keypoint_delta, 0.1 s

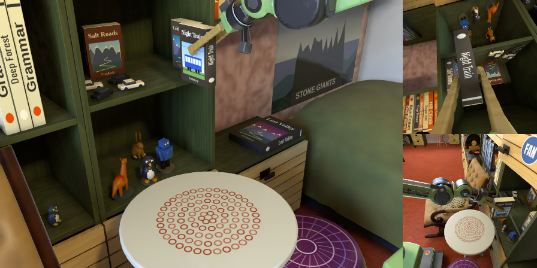R -5 258 1019, -53 57 62, -76 0 -65, 33. Camera 1300, -1 45 89, 100 1 0

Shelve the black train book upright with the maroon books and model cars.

R498497504475499480524499523
